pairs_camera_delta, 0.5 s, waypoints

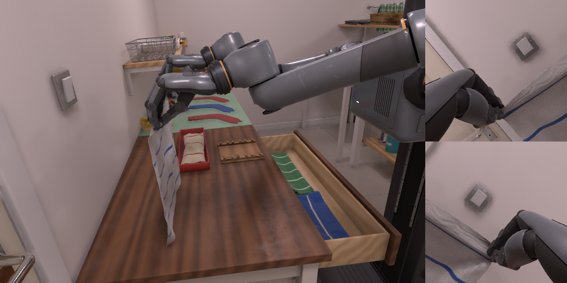R -132 -151 803, -51 80 32, -86 -44 -27, 0, tips 13 42 123, 23 45 123, 6 52 127, -13 47 121. L -109 -43 563, -50 81 31, 86 43 27, 0, tips 16 -43 123, 24 -51 125, 6 -49 124, -13 -48 121. Base. Camera 1325, -8 -91 -41

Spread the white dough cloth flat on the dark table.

R: position x=+29 y=+20 z=+12 rotation rx=+0.1 ry=+0.1 rz=+0.0 thumb thumb_x=+8 thumb_y=+29 thumb_z=-14 index index_x=-1 index_y=-13 index_z=-6 middle middle_x=+0 middle_y=-14 middle_z=-7 ring ring_x=+0 ring_y=+0 ring_z=+0 | L: position x=+29 y=+20 z=+11 rotation rx=+0.1 ry=+0.0 rz=+0.1 thumb thumb_x=+5 thumb_y=-28 thumb_z=-14 index index_x=-2 index_y=+19 index_z=-9 middle middle_x=+0 middle_y=+8 middle_z=-5 ring ring_x=+0 ring_y=+0 ring_z=+0 | base forward=+0 left=+0 turn_left=+0.0
